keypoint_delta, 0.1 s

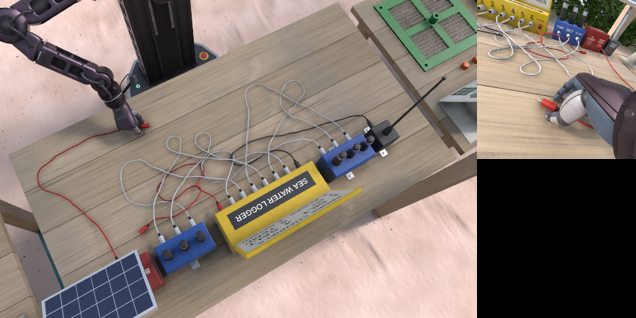R -247 1219 509, 38 92 7, 18 0 -98, 14, tips 13 20 104, 13 59 105, 6 36 62, -8 33 55, -18 33 50. Base. Camera 1231, 5 95 31, 100 -6 0

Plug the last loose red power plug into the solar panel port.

R500501500500499496498499504t500504500i500496500m500500500r500500499l500500499 B500500500
